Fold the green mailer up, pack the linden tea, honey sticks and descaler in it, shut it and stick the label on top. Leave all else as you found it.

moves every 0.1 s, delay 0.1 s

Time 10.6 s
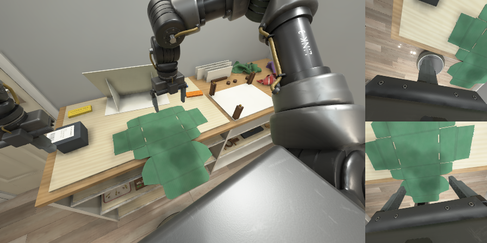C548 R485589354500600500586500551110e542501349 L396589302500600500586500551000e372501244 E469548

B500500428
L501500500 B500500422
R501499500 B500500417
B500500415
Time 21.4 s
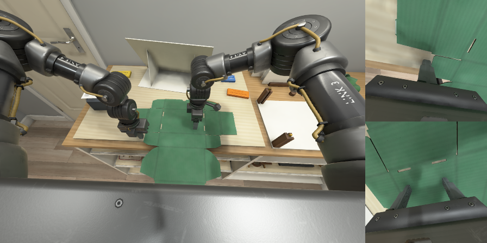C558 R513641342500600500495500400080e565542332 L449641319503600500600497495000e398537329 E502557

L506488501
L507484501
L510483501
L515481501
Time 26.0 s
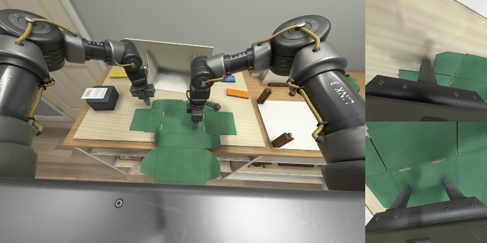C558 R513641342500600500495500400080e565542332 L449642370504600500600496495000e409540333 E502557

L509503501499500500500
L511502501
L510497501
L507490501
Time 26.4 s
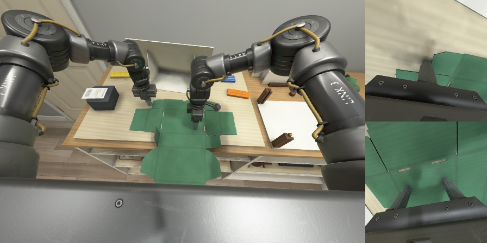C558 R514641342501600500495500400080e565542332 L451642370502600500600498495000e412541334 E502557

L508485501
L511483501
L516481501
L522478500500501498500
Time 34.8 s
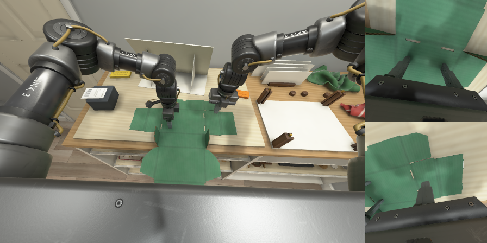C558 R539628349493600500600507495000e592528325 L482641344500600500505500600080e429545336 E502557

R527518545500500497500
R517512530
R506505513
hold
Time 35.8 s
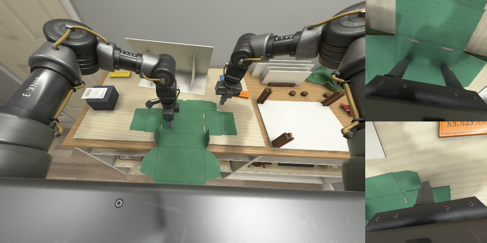C558 R550634366497600500600503495000e590534327 L482641344500600500505500600080e429545336 E502557

hold
hold
R500512501
R500522501
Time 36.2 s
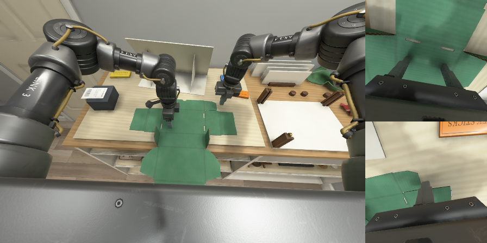C558 R550634366497600500600503495000e589534327 L482641344500600500505500600080e429545336 E502557

R500523501
R499515502e496506502
R497507502
R494503502
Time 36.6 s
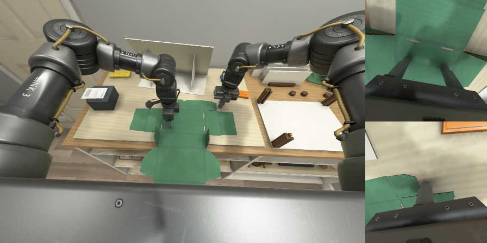C558 R550642366497600500600503495000e588539328 L482641344500600500505500600080e428545336 E502557

R492503502500500500500
R491502502
R491496502
R492489502
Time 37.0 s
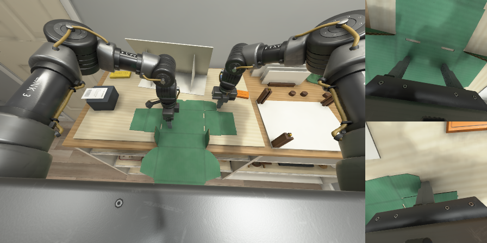C558 R547641366497600500600503494000e585539329 L482641344500600500505500600080e428545336 E502557

R491485502
R489483502
R483481502 L499511501
R477479503
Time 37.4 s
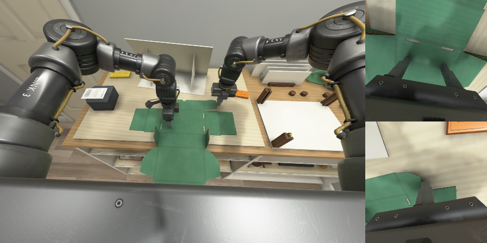C558 R545635366498600500600502494000e584535329 L482641344499600500505500600080e428545336 E502557

R470480503500499505500
R465484503500499508500
R462494504500499510500
R463503504500499511500
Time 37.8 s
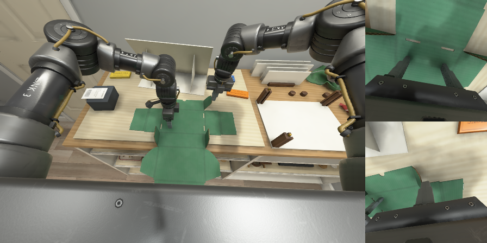C558 R535626367492600501600508494000e582530329 L482641344500600500505500600080e428545337 E502557

R466513504500500510500
R470514504501500510500
R475520503501500510500
R479524503501500510500
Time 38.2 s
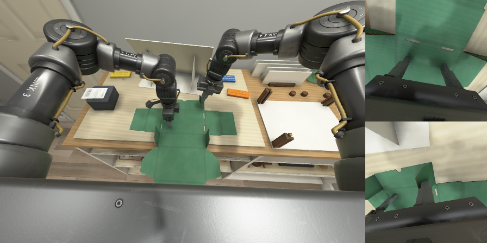C558 R522630367479598501598521495000e580536330 L482641344500600500505500600080e428545336 E502557

R483526503500500508500
R488523502
R493515502500500502500
R497503502500500500500
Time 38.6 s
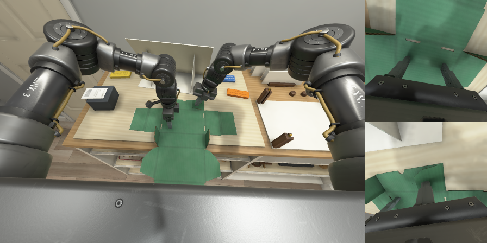C558 R516639368470595502595530495000e580546331 L482641344500600500505500600080e428545336 E502557

R503482501500500496500e495479499
R509462501499501490510e490460498
R516453501499504487507
R519458501498508487517
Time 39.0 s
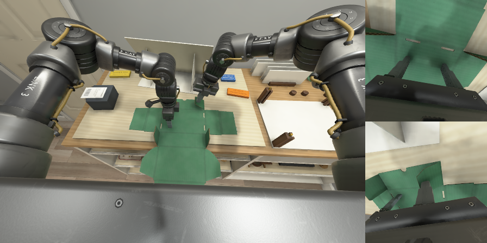C558 R518629367478598502597522494000e578538330 L482640344500600500505500600080e428545336 E502558

R518472502497518490500
R513485503496528494523
R509494503496535496500
R507496503497539496522
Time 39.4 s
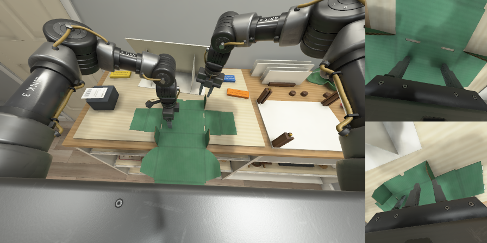C558 R525618368490599502593510465034e576528329 L482641344500600500505500600080e428545336 E502557

R505498503497543497500
R504499503497545497524e495505502
R505500504497546498500e493498501
R505500503497546498524e494496500
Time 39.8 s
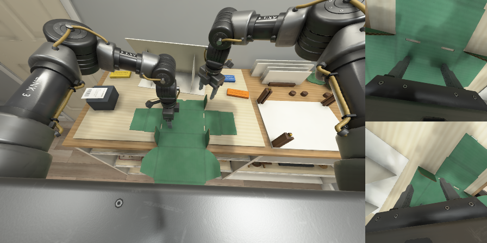C558 R527617368496600503550504413073e574530330 L482641344500600500505500600080e428545336 E502557

R505500503497546498500e492495500
R504499503497544497500e492497500
R502500503498528498500e495499500
hold
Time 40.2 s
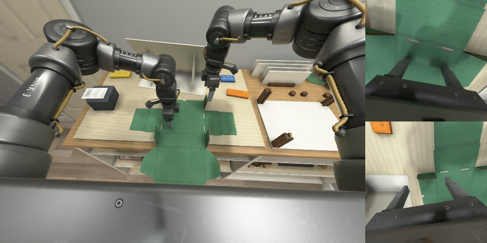C558 R529617369500600500498500400092e572529330 L482641344500600500505500600080e428545336 E502557

R500502502500502500500
R500501502
hold
hold
R500523502
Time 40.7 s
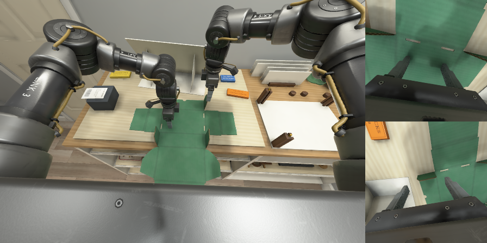C558 R529617369500600500494500400092e572529330 L482641344500600500505500600080e428545336 E502557

R500544501499499500500
R500550500
R499538501
R499519496
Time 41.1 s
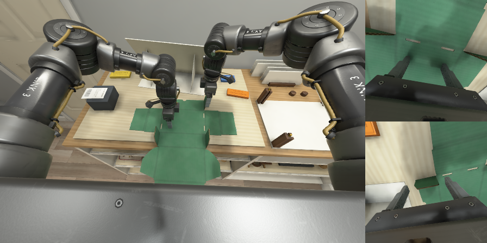C558 R529630368500600499495499400092e571538331 L482641344500600500505500600080e428545336 E502557

R499502491
R500489490
R500485490
R499483487
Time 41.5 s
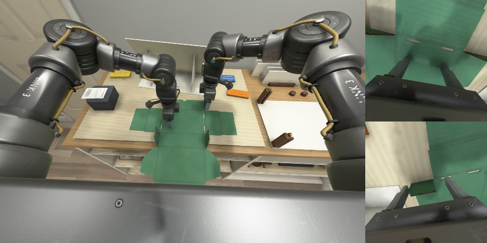C558 R529631365500600500495500400092e574538331 L482641344500600500505500600080e428545336 E502557

R498483482e510483496
R498485476
R498489472498500500489
R498494470e508490497
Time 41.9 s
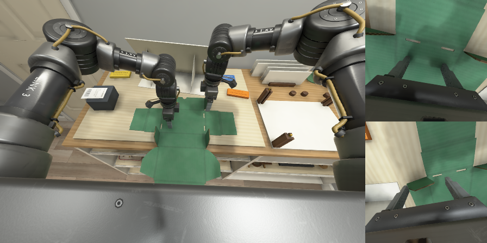C558 R528624357500600502495502400093e579532329 L482641344500600500505500600080e428545336 E502557

R499500469498499500488e505488497
R499506470e504493498
R499511472497500500500 L499506501
R498514480 L500485502
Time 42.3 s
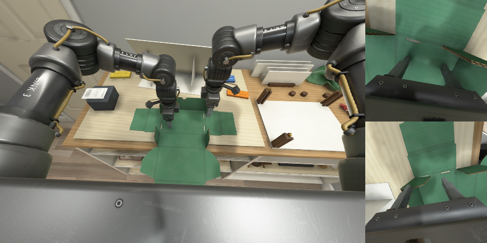C558 R528623346500600502495502400077e581529328 L482641344500600500505500600080e429545337 E502557

R499515489 L501460503e498467497
R499513495 L502440505e499445493
L502440508e501444490
L505464524
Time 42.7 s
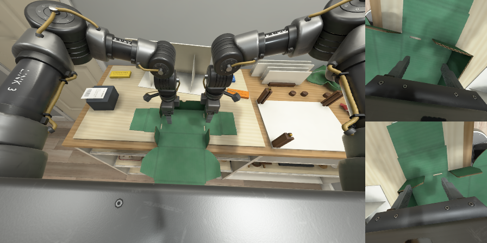C558 R527624341500600502494502400076e581529328 L483627344500600500505500600080e428534335 E502557

L507495538
L505530530
L502550512500501500500
L500556498502501500500
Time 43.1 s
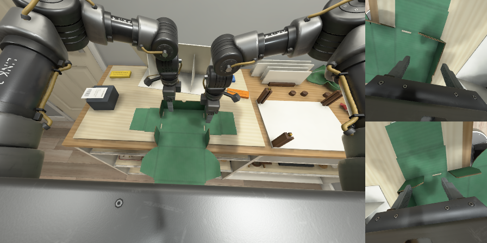C558 R527624341500600502494502400076e581529328 L485624354500600500505500600080e433533335 E502557

L499548495
L500536496502500500500
R501507500497499500510 L500524499
R501492492 L501513501
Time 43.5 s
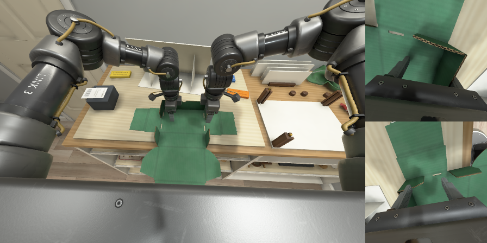C558 R527624341500600502494502400076e581530329 L485640353500600502506498600080e434542337 E502557

R500478480498500500511
R499477465 L500512500
R498488451499500500503e500487497
R497502448e493496501
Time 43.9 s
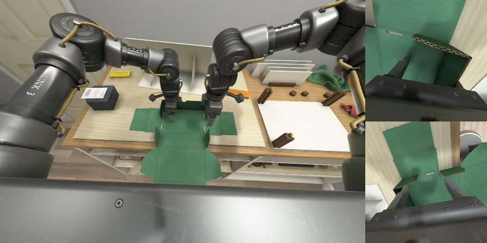C558 R527618332500600501494501400089e583525326 L485641352499600500506500600080e434542336 E502557

R497512454
R498528471
R500539489
R500540499
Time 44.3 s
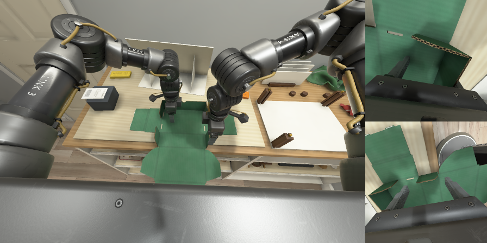C558 R526625314500600501495501400092e578532329 L485641352500600500506500600080e434543336 E502557

R501531502
R500514507
R501499511
R500488513
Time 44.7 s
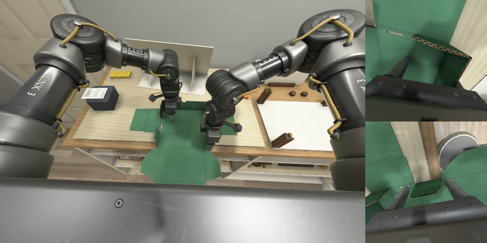C558 R526635315500600500495500400092e578538330 L485641352499600499506501600080e434543336 E502557

R501484513
R501482516
R501482521e506483496
R501484527500500500497e506484496
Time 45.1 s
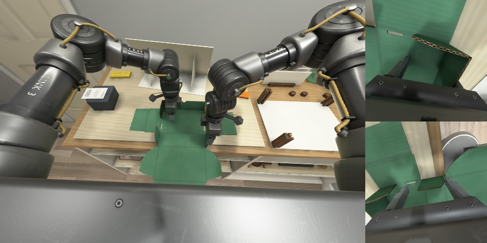C558 R526629319500600500495500400093e580534329 L485641353500600500506500600080e434543336 E502557

R502487531e504487496
R503494536
R502501538504500500484
R502509537
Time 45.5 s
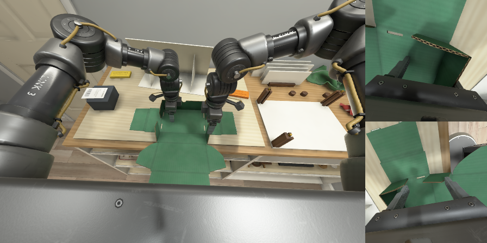C558 R527621329500600497495497400091e583528328 L485641353500600500506500600079e434543337 E502557

R502516533
R502519523
R502521513
R501519505
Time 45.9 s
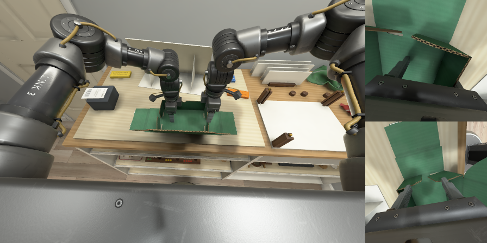C558 R527622341499600497495497400076e582529328 L485641353500600500506500600080e434543336 E502557

hold
hold
hold
R501514499503500499491
R500513501503500499481
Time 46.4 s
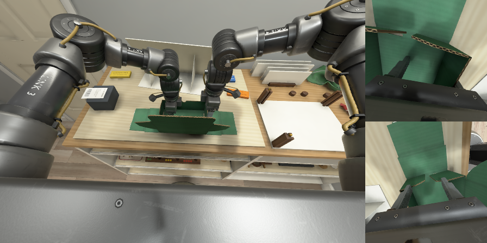C558 R527623342499600498495498400075e581530328 L485641353500600500506500600080e434543337 E502557

hold
R500512501503500500479
R501510500502500500500
R501509500501500500490
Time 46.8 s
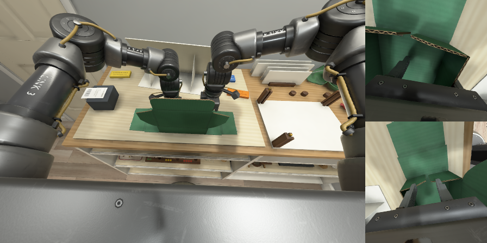C558 R527624342500600499495499400046e581530329 L485641352500600500506500600079e434543336 E502557

R501510500
R500510499499500500489
R500511498
R500512496
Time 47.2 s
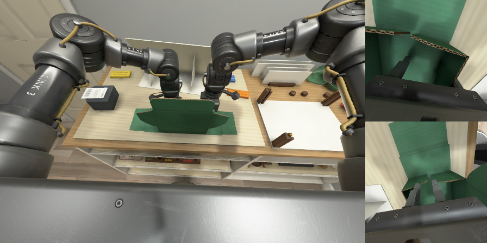C558 R527625343500600502495502400027e581531329 L485641352500600500506500600079e434543336 E502557

hold
hold
R500511498 L500487501
R500511500 L500461501501500500500
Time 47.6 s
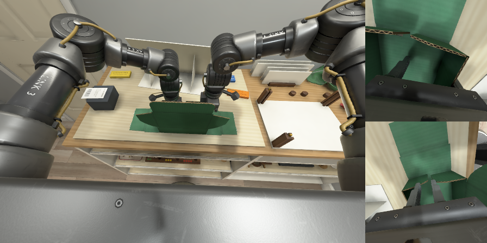C558 R527625344500600502495502400027e581531329 L485641353500600500506500600079e434543336 E502557

L499440502501499499500
R500511500 L494441498500499500506
L478457490499499500500
L463480482499500500508e460481492
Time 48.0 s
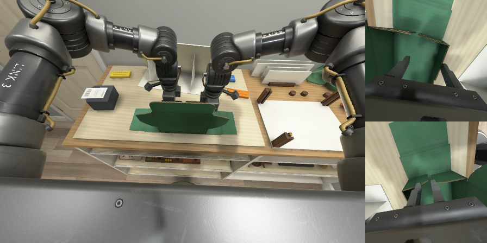C558 R527625344500600501495501400026e580531329 L484621352500600501505499600080e430530335 E502557

L461504482499500500500
L472520488
L487525494
L496520499499500500490
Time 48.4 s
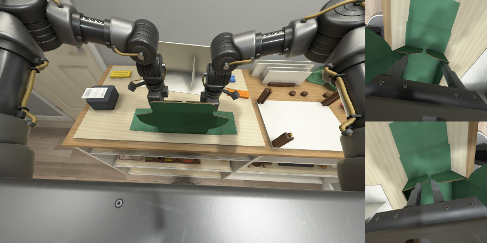C558 R527625344500600501495501400026e581531329 L471619345500600501505499600088e416527333 E502557

L500514501
L500511502500500500481
R500511500 L500512502
L500510502500500500492
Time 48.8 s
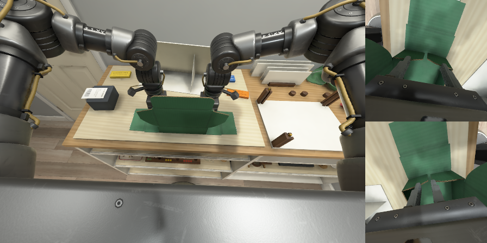C558 R527625344500600501495501400026e580531329 L470624344500600500505500600068e415531333 E502557

L500510501
hold
hold
R500501500498499500504
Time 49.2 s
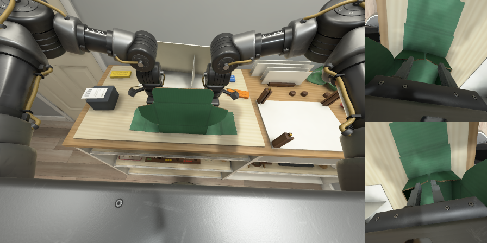C558 R527625344500600502495502400026e580531329 L470624345500600501505499600063e415531333 E502557

R500492500498499500529
R500489499e499490498
R500491497499500500540e501490498
R500497497499500500533
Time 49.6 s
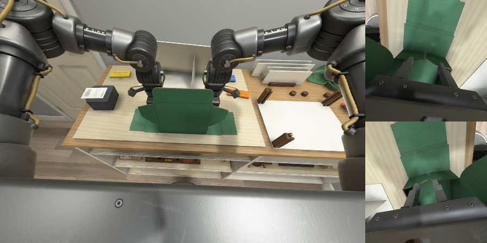C558 R527622343500600500496500400042e581529328 L470624344500600501505499600063e415531333 E502557

R500501498
R500505500
R500509500
R500513500
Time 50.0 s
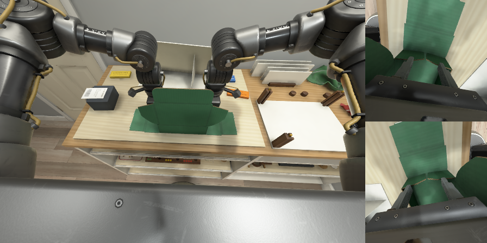C558 R527622342500600500496500400075e581528328 L470624344500600501505499600063e415531333 E502557

R500514501
R500510501 L500510499
L499506500499500500504
L498488501
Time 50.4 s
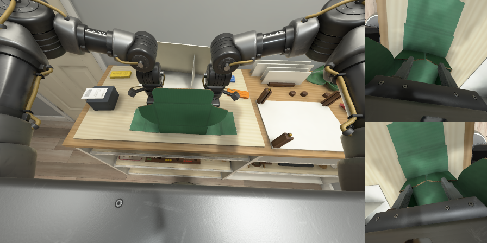C558 R527624342500600500496500400075e581530329 L470625345500600501505499600063e415531334 E502557

R500510501 L496465503499500500511e496467491
L494444507e494452485
L491434508499500500507e494442479
L490434508e495447477
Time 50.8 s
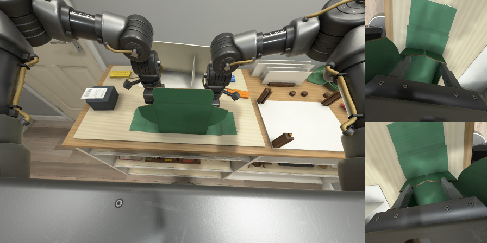C558 R527624342500600500496500400075e581530329 L468612345500600501505499600075e413520330 E502557

L490438509e496450475
L494462507e499470483
L497485505
L500501503
